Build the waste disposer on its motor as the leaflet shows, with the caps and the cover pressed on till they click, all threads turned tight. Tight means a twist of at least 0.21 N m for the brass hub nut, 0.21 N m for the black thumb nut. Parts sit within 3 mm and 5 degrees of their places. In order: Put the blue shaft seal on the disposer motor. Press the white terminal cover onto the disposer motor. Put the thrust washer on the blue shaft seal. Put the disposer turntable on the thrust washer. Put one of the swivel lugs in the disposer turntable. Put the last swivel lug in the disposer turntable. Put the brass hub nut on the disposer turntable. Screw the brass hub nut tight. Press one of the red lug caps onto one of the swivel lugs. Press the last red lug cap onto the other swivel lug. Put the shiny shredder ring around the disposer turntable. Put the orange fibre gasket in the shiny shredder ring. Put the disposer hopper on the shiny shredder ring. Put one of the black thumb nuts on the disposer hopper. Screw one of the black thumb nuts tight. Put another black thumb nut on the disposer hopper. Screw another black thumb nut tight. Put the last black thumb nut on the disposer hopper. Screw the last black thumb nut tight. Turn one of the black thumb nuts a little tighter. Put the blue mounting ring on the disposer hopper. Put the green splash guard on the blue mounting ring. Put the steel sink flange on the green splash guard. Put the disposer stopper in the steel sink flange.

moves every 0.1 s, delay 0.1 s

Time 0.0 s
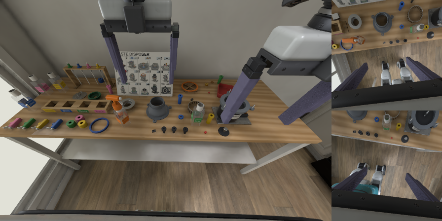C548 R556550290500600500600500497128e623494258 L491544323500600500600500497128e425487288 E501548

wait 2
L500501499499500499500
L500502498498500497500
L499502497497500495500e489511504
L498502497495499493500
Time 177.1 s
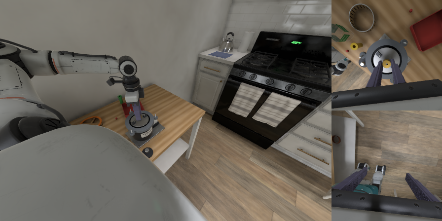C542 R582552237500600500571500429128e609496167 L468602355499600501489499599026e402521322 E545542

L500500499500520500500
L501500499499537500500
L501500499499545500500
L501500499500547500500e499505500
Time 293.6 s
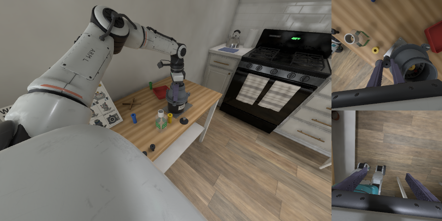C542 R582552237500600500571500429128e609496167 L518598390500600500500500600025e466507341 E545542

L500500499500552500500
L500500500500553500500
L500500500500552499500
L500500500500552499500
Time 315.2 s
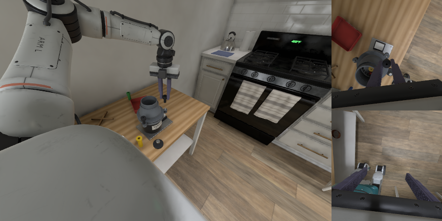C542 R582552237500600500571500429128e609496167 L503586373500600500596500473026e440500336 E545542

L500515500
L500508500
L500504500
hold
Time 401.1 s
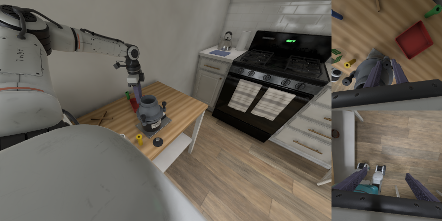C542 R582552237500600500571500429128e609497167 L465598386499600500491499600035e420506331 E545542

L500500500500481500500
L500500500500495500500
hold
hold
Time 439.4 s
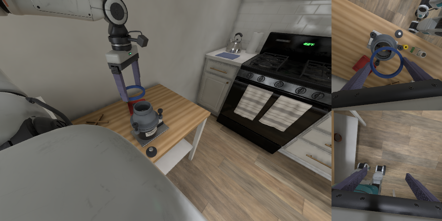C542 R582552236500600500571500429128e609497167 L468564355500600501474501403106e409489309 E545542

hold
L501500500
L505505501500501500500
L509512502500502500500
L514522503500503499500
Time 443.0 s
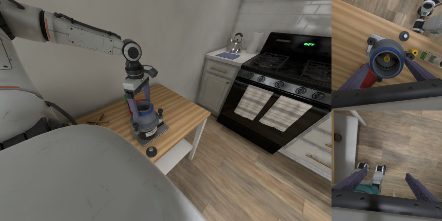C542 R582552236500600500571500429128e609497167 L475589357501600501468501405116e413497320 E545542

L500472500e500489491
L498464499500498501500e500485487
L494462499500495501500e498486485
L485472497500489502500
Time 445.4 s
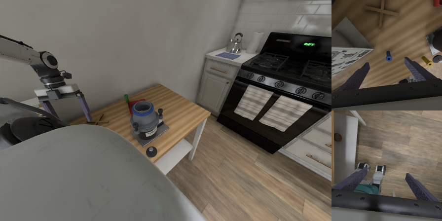C542 R582552236500600500571500429128e609497167 L397596339507596474597500526116e398491293 E545542

hold
B498500500
L500499500500500500500 B490500498
B479500496
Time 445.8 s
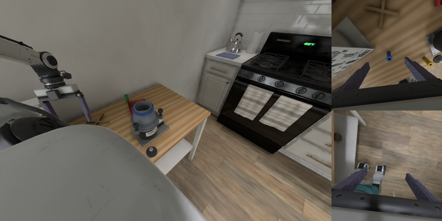C542 R582552236500600500571500429128e609497167 L396596338507596474597500526116e398491293 E545542

B468500495
B459500493
B451501491
B445501490
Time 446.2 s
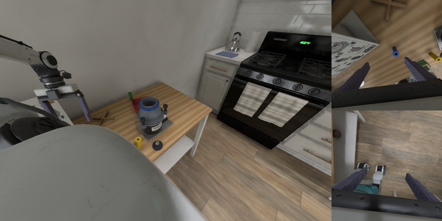C542 R582552236500600500571500429128e611497169 L396596339507596474597500526116e399491294 E545542

B440500490
B436500489
B435501489
B436501489
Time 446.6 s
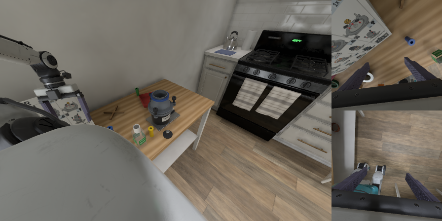C542 R582552236500600500571500429128e611497170 L397596339507596474597500526116e400491295 E545542

B438501489
B442501489
B447500490
B455500492
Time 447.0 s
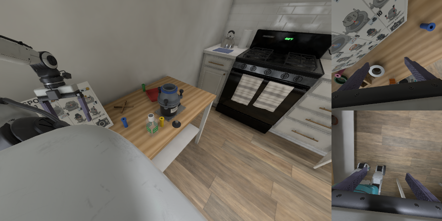C542 R583552236500600500571500429128e611497170 L397596339507596474597500526116e400491295 E545542

B463500494
B473500495
B483500497
B493500499
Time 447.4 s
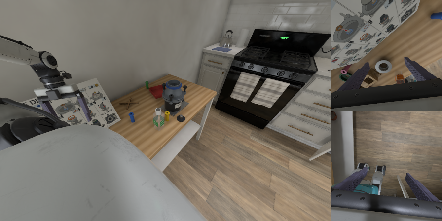C542 R583552237500600500571500429128e610497168 L397596339507596474597500526116e399491293 E545542

B494500500
B486500501
B474500502
B462500502
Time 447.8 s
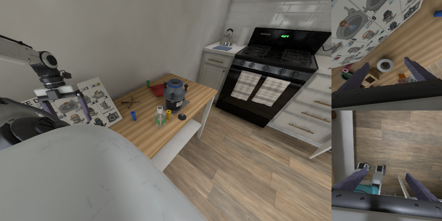C543 R582552236500600500571500429128e609497168 L396596338507596474597500526116e398491293 E545542

B453500503
B446500503
B441500503
B437500504
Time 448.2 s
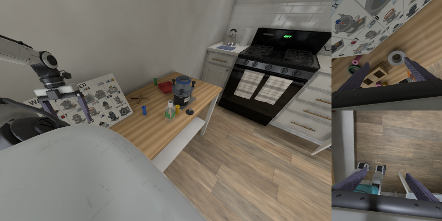C542 R582552236500600500571500429128e611497169 L397596338507596474597500526116e400491295 E545542

B436500504
B436500504
B438499504
B441499503
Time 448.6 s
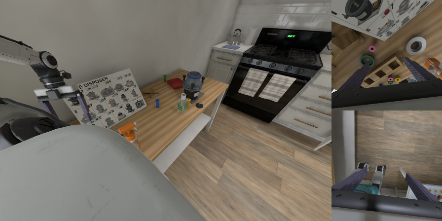C542 R582552236500600500571500429128e611497169 L397596339507596474597500526116e401491295 E545542

L500500500 B447500503
B454500503
B462500502
B472500501
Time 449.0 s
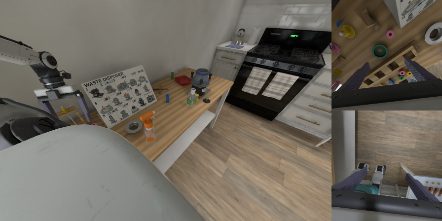C542 R583552236500600500571500429128e610497169 L397596339507596474597500526116e400491294 E545542

B483500501
hold
hold
hold
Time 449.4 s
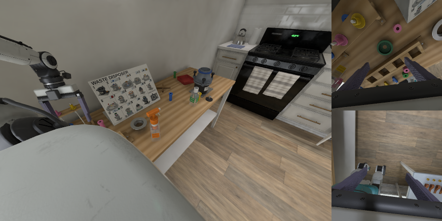C542 R583552236500600500571500429128e609497167 L397596339507596474597500526116e398491293 E545542

hold
hold
hold
hold
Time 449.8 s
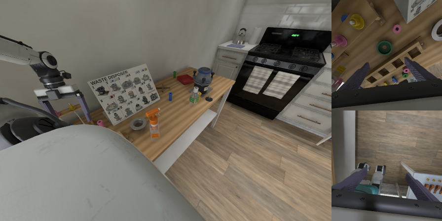C542 R583552236500600500571500429128e609497167 L397596339507596474597500526116e398491293 E545542

L500507498500500500492
L499516496
L498528494500499500500
L498537493
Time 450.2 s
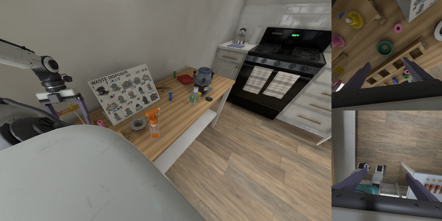C542 R582552236500600500571500429128e609497167 L396601337507596474597500526108e397492293 E545542

L498542494
L499541496
L500531499
L500520500
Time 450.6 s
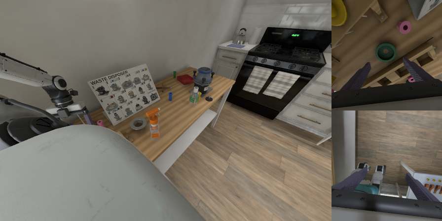C542 R582552236500600500571500429128e609497167 L396618335507596474596500527108e395500299 E545542

L500510500
L500503500500500500500
hold
hold
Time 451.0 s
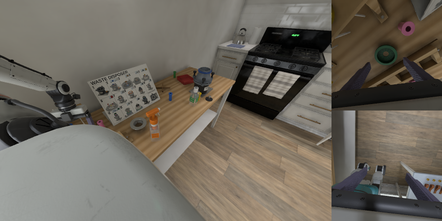C542 R582552236500600500571500429128e609497167 L396622335507596474596500527108e395503301 E545542

L500503500
L500508500
L499515501
L499520501
L500520500
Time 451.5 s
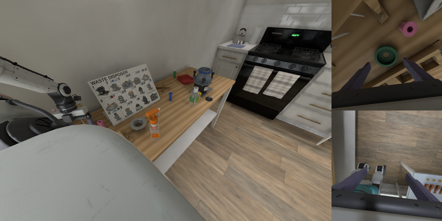C542 R582552236500600500571500429128e609497167 L395626335507596474596500527108e394505303 E545542

L500517500
L499511500
L500506501
hold
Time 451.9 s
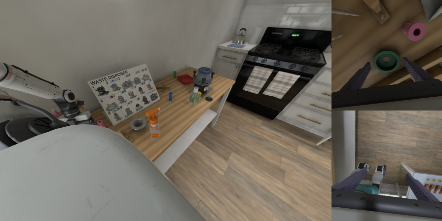C542 R582552236500600500571500429128e609497167 L395633335507596474596500527108e394510306 E545542

hold
hold
L500500500500500500460
L500500500500500500460
L500500500500500500460
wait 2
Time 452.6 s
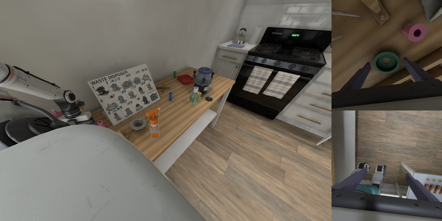C542 R582552236500600500571500429128e609497167 L395634335507596474596500527108e394510307 E545542

L500500500500500500460
L500500500500500500490
L500500500500500500490
L500497500500500500490
L500493500
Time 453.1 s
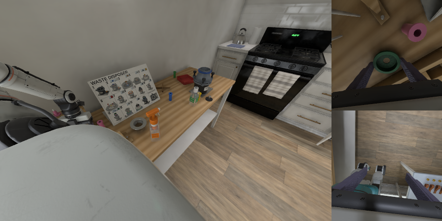C542 R582552236500600500571500429128e609497167 L395634335507596474596500527088e394510307 E545542

L500483499
L500470500
L501460501
L506455501
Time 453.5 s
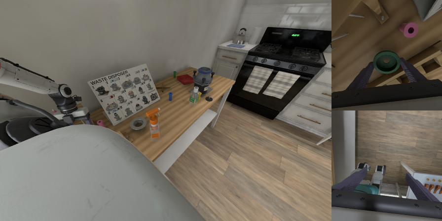C542 R582552236500600500571500429128e609497167 L395624335507596474596500527088e394505303 E545542

L515457504e507476487
L526463509
L535469512
L541473514
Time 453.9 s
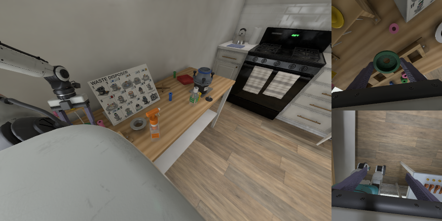C542 R582552236500600500571500429128e609497167 L404606338507596474596500527088e397495297 E545542

L543474514
L542473514
L542473514
L543473515
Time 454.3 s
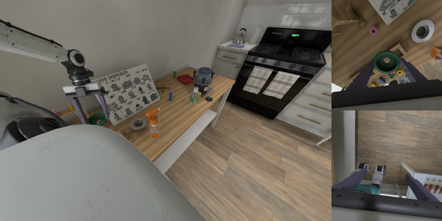C542 R582552236500600500571500429128e609497167 L422594344507596474596501527088e401491299 E545542

L543474515e512496514
L543474515
L542473514
L542473514
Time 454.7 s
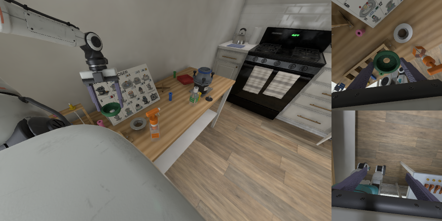C542 R582552236500600500571500429128e609497167 L442582351506596474596501527088e406490305 E545542

L542473515e518497519
L543474515e523494519
L543474514e524495518
L542473514e521501520
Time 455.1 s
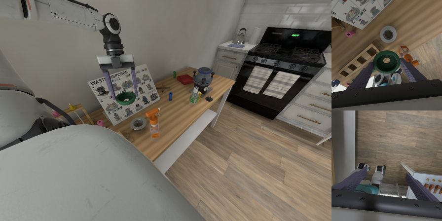C542 R582552236500600500571500429128e609497167 L460570357506596473596501527088e414488313 E545542

L536477512e519502517
L526484509e516500511
L515490505e508502507
L506496502e502502503
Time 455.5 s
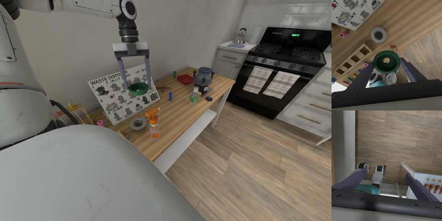C542 R582552236500600500571500429128e609497167 L474561362507596474596501527088e423488320 E545542

hold
hold
hold
B502500500
B507500500
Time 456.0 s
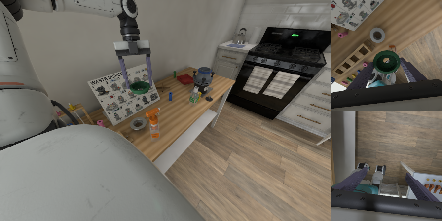C542 R582552236500600500571500429128e609497167 L475561362507596474596500527088e424488321 E545542

B513500500
L501500501 B521500500
B528500501
B534500501
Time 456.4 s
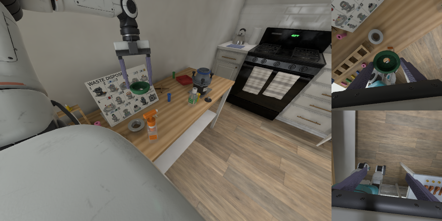C542 R583552236500600500571500429128e610497168 L475561362507596474596500527088e425488322 E545542

B539500501
B545500500
B551500501
B556500501
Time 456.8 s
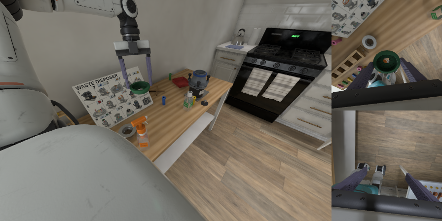C542 R583552236500600500571500429128e609497167 L475560362507596474596500527088e424488321 E545542

B559500501
B562500501
B565500501
B568500501
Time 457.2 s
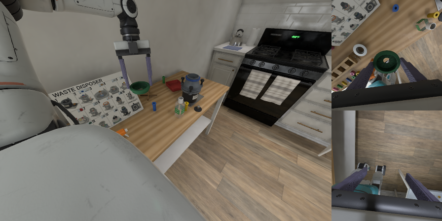C542 R583552236500600500571500429128e609497167 L475560362507596474596500527088e424488321 E545542

B570500501
B571500501
B570500501
B569500501
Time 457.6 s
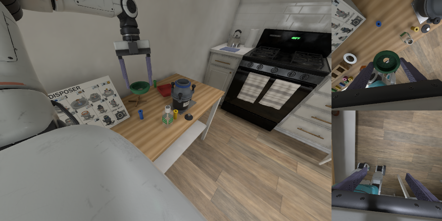C542 R582552236500600500571500429128e609497167 L475561362507596474596500527088e424488321 E545542

B568500501
B567500501
B564500501
B561501501
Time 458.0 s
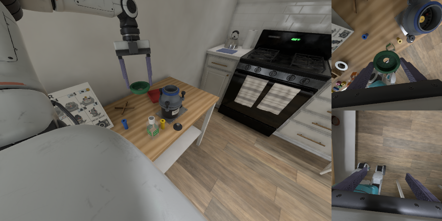C542 R582552236500600500571500429128e611497170 L475561362507596474596500527088e426488324 E545542

B557501501
B553500501
B547500501
B542500501
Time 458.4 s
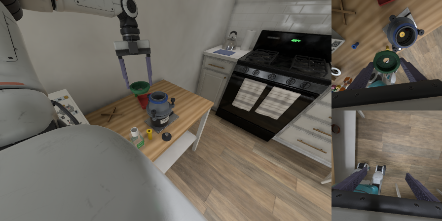C542 R582552236500600500571500429128e609497167 L475561362507596474596500527088e424488321 E545542

B536500501
B530500501
B523500500
B516500500
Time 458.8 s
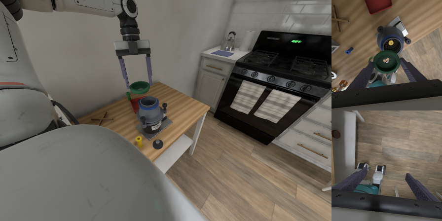C542 R582552236500600500571500429128e608497167 L475561362507596474596500527088e424488321 E545542

B509500500
hold
hold
L502506500501500500500
